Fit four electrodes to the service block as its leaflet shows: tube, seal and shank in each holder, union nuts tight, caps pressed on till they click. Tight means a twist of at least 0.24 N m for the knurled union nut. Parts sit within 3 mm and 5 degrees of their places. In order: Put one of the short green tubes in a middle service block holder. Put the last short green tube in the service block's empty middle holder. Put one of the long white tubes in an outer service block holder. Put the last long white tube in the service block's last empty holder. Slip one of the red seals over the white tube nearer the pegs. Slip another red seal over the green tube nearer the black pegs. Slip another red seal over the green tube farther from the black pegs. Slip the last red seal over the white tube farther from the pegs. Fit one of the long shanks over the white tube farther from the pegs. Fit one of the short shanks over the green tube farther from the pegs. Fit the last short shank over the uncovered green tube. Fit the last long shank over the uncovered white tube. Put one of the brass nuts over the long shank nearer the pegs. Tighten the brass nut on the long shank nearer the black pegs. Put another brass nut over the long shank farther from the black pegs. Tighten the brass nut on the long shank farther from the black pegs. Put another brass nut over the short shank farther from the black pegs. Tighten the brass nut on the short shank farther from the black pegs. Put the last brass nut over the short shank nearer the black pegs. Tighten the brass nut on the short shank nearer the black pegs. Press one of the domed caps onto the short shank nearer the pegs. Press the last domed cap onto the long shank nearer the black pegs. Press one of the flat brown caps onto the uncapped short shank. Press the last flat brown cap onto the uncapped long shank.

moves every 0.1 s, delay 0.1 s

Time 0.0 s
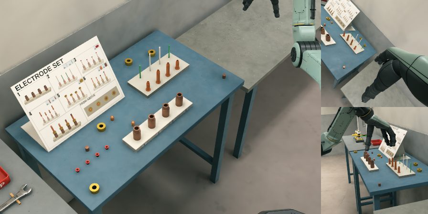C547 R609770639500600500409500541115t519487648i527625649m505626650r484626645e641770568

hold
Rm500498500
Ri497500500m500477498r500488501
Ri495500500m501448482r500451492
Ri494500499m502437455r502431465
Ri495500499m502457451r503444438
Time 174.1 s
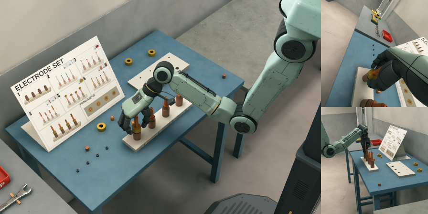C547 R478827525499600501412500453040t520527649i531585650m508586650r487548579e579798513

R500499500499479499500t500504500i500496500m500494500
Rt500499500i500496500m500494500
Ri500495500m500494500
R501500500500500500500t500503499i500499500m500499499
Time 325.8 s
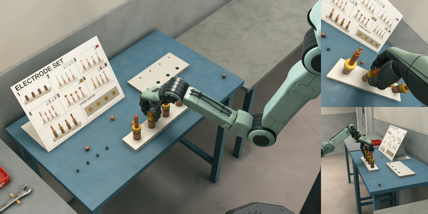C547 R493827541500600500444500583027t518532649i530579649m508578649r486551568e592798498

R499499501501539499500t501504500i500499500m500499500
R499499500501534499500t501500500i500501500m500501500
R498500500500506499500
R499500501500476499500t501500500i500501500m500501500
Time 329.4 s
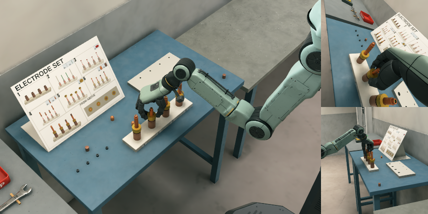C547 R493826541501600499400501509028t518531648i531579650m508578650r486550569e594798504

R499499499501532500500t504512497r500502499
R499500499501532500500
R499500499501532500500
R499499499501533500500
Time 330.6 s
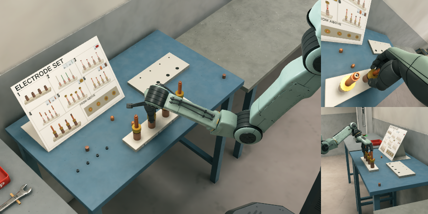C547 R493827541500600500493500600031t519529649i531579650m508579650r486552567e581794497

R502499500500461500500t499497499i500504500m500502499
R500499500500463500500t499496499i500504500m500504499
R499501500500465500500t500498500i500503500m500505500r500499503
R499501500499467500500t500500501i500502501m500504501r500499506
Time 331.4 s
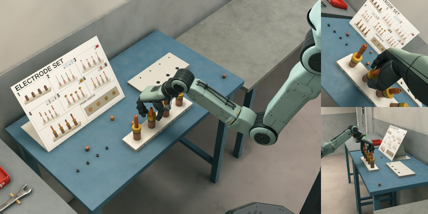C547 R493827541501600501409500542040t519526649i531585650m508585650r487550575e596799500

R499500500499467500500
R500500500499466500500
R500500500499464500500
R500500500499462500500
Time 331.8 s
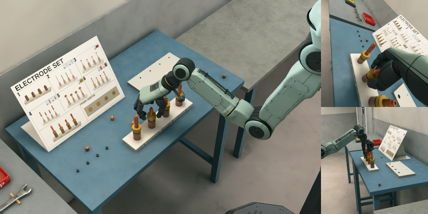C547 R493827541500600501400500492040t519526649i531586650m508585650r487548579e592797506

R500500500499461499500t500503500i500498500m500498500
R500500501499459499500t500506500i500495500m500495500
R500499501499461499500i500495500m500495500
R500499500499476500500t500501500i500495500m500495500
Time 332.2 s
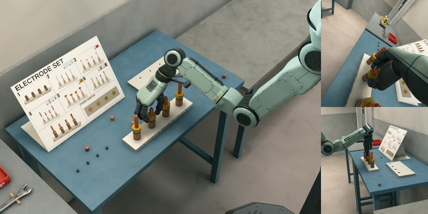C547 R493827541500600501423500437035t520529649i531583650m508583650r487548579e582791516

Ri500498500m500495500
R501499500500499499500i500500499m500495500
Rt500504499i500498499m500499499
Rt501509498i499495499m500497498r500500498
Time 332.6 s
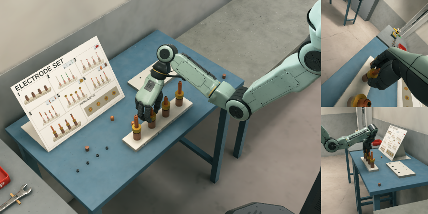C547 R493827541500600500438500422031t519530649i531581650m508578651r487548579e577788520

R500500500500503500500t501513497i499493499m500494497r500500496
R500500500500518500500t501511498
R500500500500534500500r500500497
R501500500500540500500t501512497r500500497
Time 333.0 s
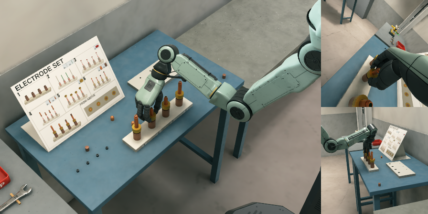C547 R493827541501600500429500430028t520532648i531579650m508578650r487549576e579790518

R500500500500540501500t501513497i499493499r500500497
R500500500501538501500r500501497
R500500499501536500500r500501497
R500500499501535500500r500501497
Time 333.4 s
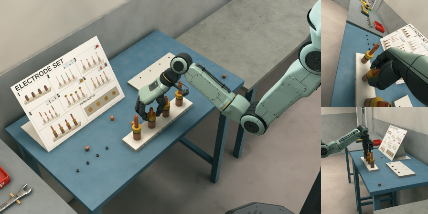C547 R493827541500600499402500483027t519532649i531579650m508578650r487549572e591796508

R500500500501534500500
R499500500501532500500i499494498r500501498
R499500500501531500500
R499500500501531500500
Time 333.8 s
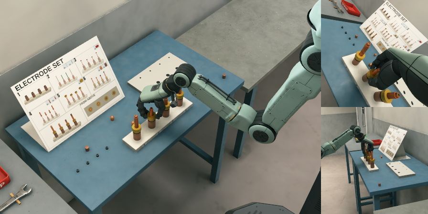C547 R493827541500600499406501534027t519531649i531578650m508578650r487550569e596799501

R499500500501532500500t503513497r500501499
R499500500500533500500
R499500500500534499500
R499500500501536499500
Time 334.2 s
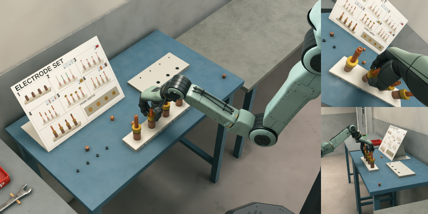C547 R493827541499600499434500575027t519531649i531578650m508578650r486551568e594798498

R498500500501537499500t502510498i499496499m500496499
R498500500500538499500t501504500i500499500m500499500
R499500500500534499500t501500500i500501500m500501500
R499500500500506499500t501500500
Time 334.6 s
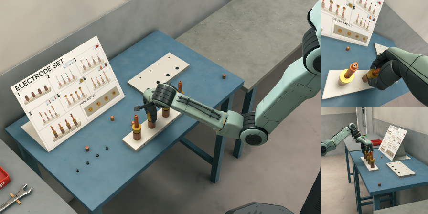C547 R493827541499600500485500599029t518530649i531578650m508578650r486552568e583795497

R499500500500475499500t501500500i500501500m500501500
R501500500500463499500t501500500i500502500m500501500
R501500500500462500500t500498500i500504500m500503500
R500500500500463500500t500496499i500505500m500507499r500499503
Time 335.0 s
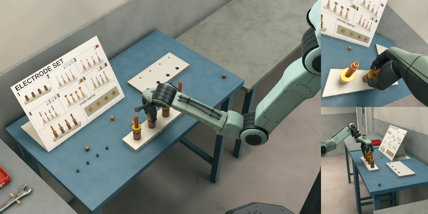C547 R493827541500600500466500594032t519529649i531580650m508580650r486552568e587796497

R500500500500465500500t500496499i500504500m500505500r500499506
R500501500500466500500t500499500r500499506
R500501500500467500500t500501500r500499506
R501500500499468500500r500499505
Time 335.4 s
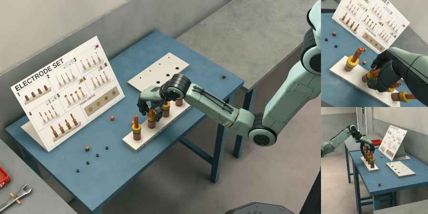C547 R493827541501600500422500563041t519525648i531585650m508586650r487550573e595799499

R501500500499468501500r500499505
R500500500499467501500r500499503
R500501500499467500500
R500501500499466499500
